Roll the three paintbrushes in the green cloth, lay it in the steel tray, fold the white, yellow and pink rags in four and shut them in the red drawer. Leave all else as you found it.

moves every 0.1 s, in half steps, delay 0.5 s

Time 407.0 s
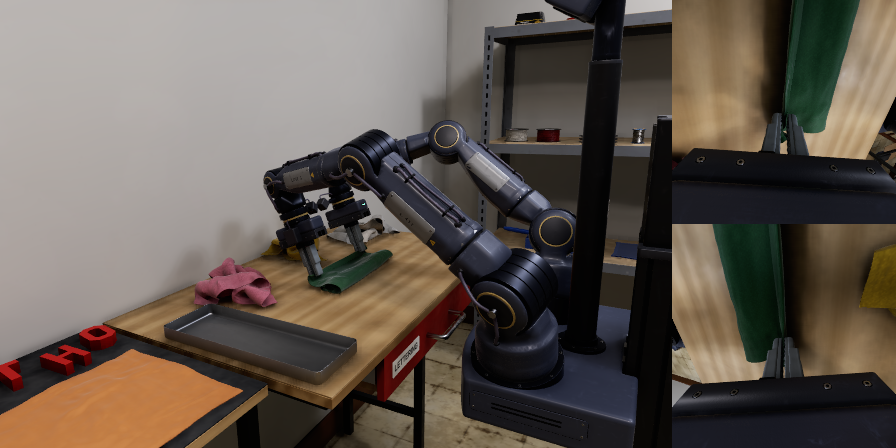C514 R513604576532593480421537548002e569532571 L484604530532593481580463452007e513531481

R503512498502500503500 L503512498502500503500
R503512498504500505500 L503512498502500503500
R502508499502500503518 L500508497502500503513
R503502500501500502500
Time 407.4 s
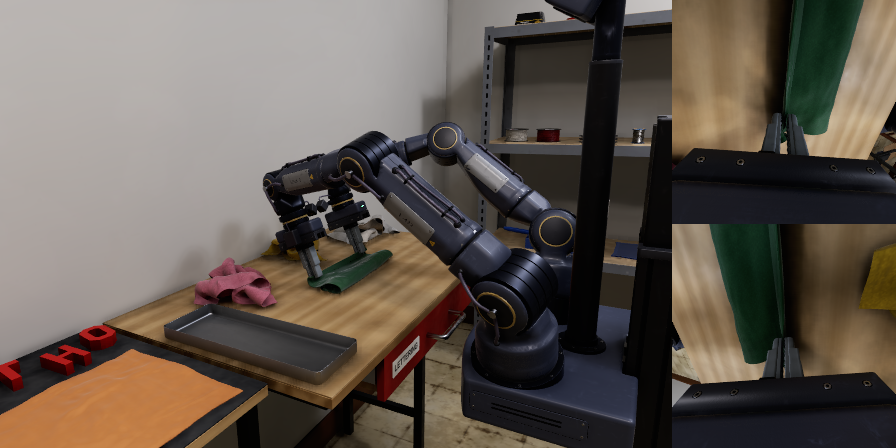C514 R512604576532593480421538548002e569532571 L484604530532593481580463452007e513531481

L502500499
hold
hold
hold
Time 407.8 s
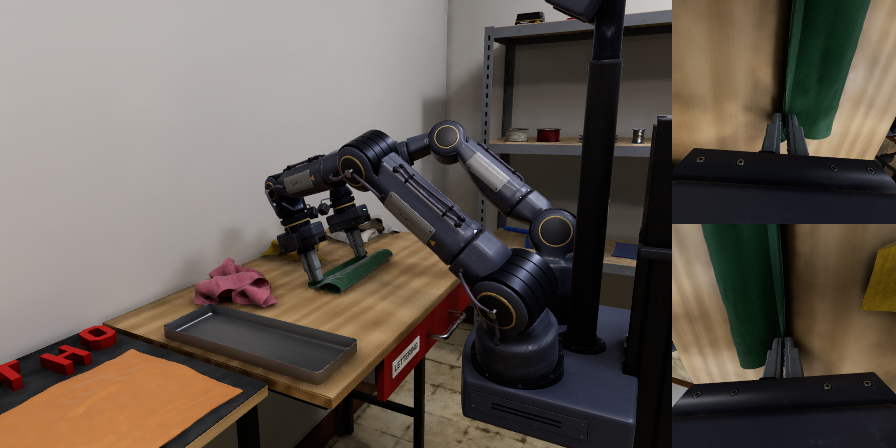C514 R513607575530594482420535549002e570531572 L484607530530594482580465452007e513530480

hold
hold
hold
hold
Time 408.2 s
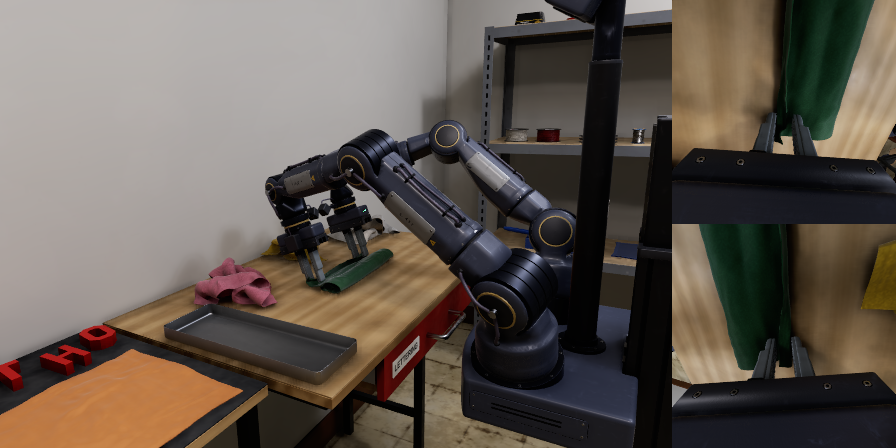C514 R513607576529594482420535549020e570531572 L484607530530594482581466452020e513530480

R500498497 L503498498
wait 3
R498482501501500502500 L495480504500500503503
R495466504502500503504 L490462507501500504504
R494460505504500505500 L495458506504500505500
R494462505504502505511 L501464504504500505516
R495466506505512504500 L512470506506500508500
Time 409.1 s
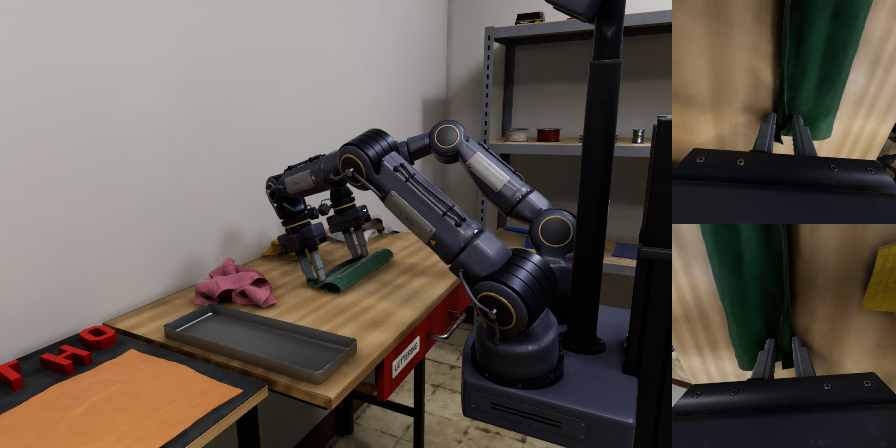C514 R513607575529594482420535549020e570531572 L484607530530594483581466452020e513530480

R495470511508524504508 L524474510507500512512
R500472517511530505500 L538476515508500514500
R506472525511530505508 L549478519507500512512
R508474531511530505500 L550484521508500511500
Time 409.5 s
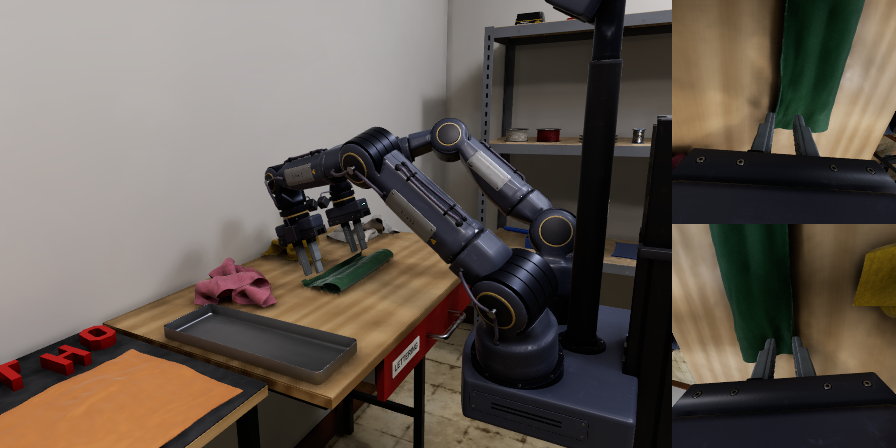C514 R512602576528595483419532550024e571530571 L483601531527595484581468451024e514529480

R509476536511530505507 L548488522509502513505
R512478536511530505500 L541494519507500512500
R513478538510530503508 L537498517504500509505
R513478542510530503500 L533500518505500506500
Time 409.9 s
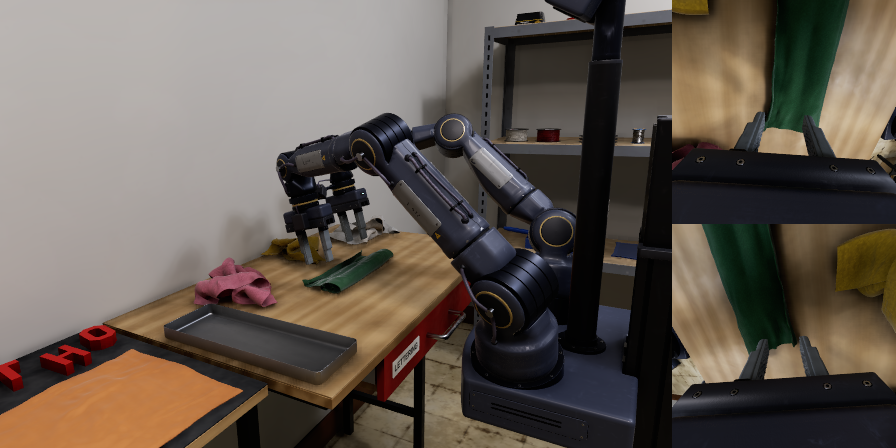C514 R510595579522596485427527563039e573527570 L487595534520597488584477450048e519522477

R513480542511530505508 L531502519505500506505
R511482539511530505500 L531502519506500508500
R512482536511528505504 L530504518506500508505
R510482537508530504500 L527508517505500506500
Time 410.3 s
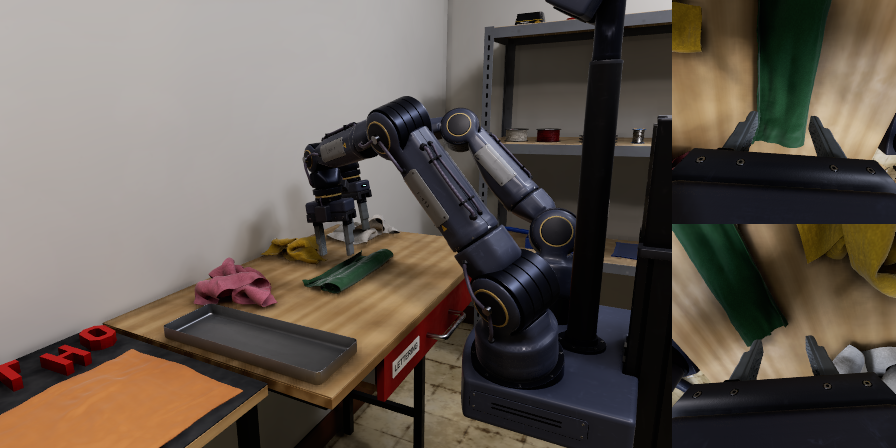C514 R512590586516598488442519579054e577523570 L497593538510599493585488449065e526516474

R508482539505532504504 L525510517505500506500
R507484537504532502500 L515506511504500505500
R509484536504532502504
R507484537502532503500
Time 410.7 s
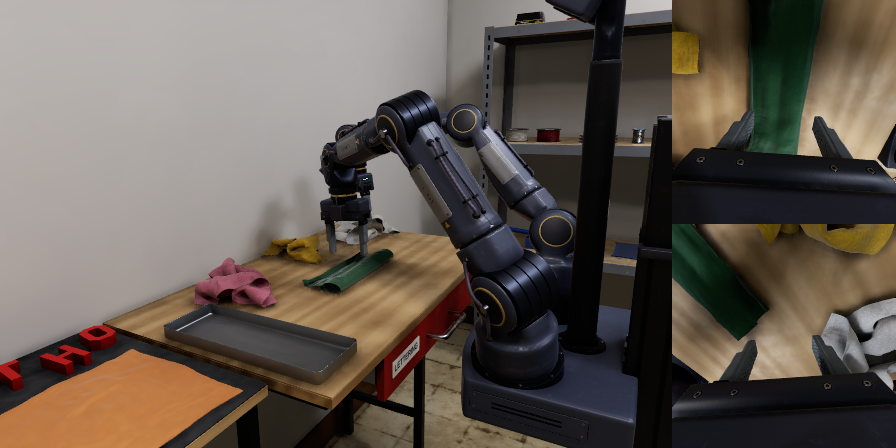C514 R515586596511599492462511592070e581521571 L504594543505600497586495449075e530513475

R508484539504532502505
R508484539503534500500
R505484538504532502504
R508486541504532502500
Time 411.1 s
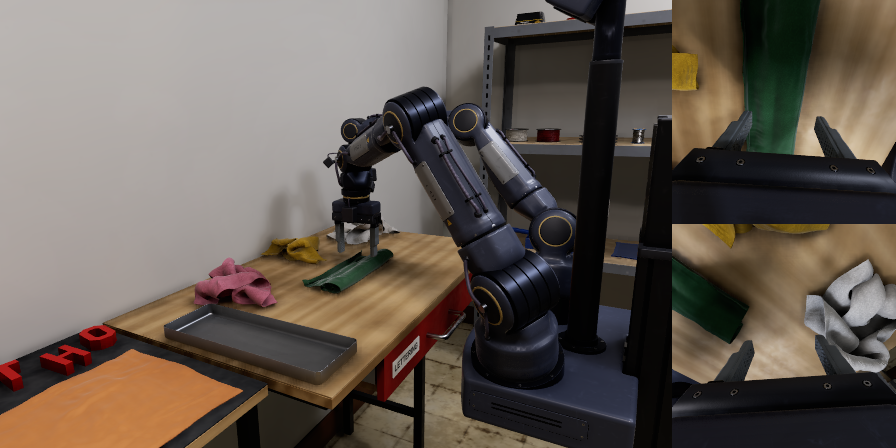C514 R517582605506600495487506599082e583521572 L509596546500600500586500448080e533512476

R508486541504532502504
R508488541504532502500
R509488543504534502505
R508490541502532503500
